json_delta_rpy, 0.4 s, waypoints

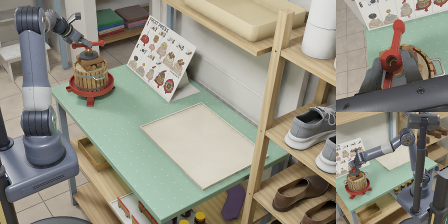R 447 370 1130, 71 3 -70, 4 -100 0, 33. Base. Camera -313 -1351 2093, 47 66 -59, 82 -57 2

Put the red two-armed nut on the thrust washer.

{"arm": {"position": {"x": -2.0, "y": 1.4, "z": -0.7}, "rotation": {"roll": 0.6, "pitch": 0.2, "yaw": 0.0}, "grip": 0.47}, "base": {"forward": 0.0, "left": -0.1, "turn_left": 0.0}}
